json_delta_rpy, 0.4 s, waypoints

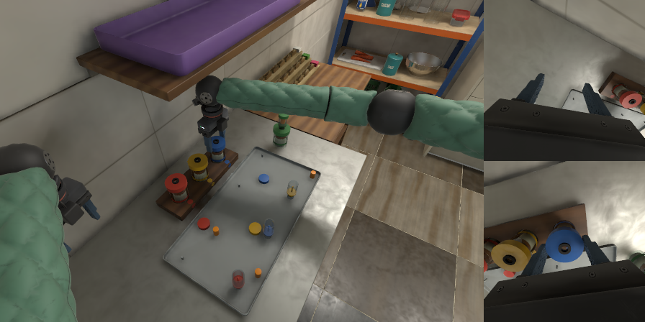R 1046 -284 105, -1 0 -100, 1 -100 0, 67. L 1059 195 204, 2 0 -100, 18 -98 1, 75. Base. Camera 599 232 725, 37 -57 -73, -84 -54 -1

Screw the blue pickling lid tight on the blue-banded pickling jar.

{"right": {"position": {"x": -1.6, "y": 0.1, "z": 26.6}, "rotation": {"roll": -0.1, "pitch": -0.1, "yaw": 0.0}, "grip": 0.70}, "left": {"position": {"x": -25.4, "y": -138.0, "z": -24.8}, "rotation": {"roll": 2.5, "pitch": -19.4, "yaw": -3.0}}}
